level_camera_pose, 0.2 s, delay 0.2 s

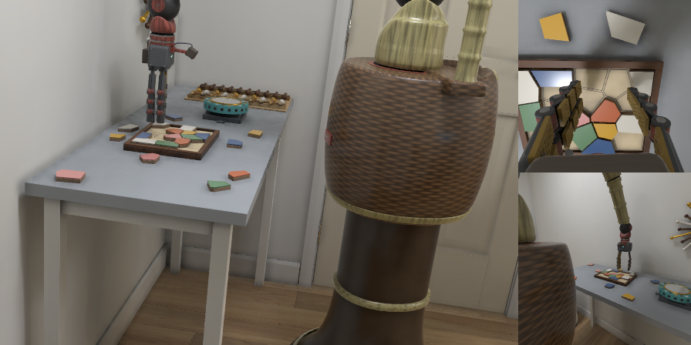R -227 389 1657, 1 100 0, 7 0 100, 63. Base. Camera 457, 3 30 95, 99 -10 0
R443597664501600500507500600063 B500500500

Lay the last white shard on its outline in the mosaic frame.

R425600674501600500487500599063
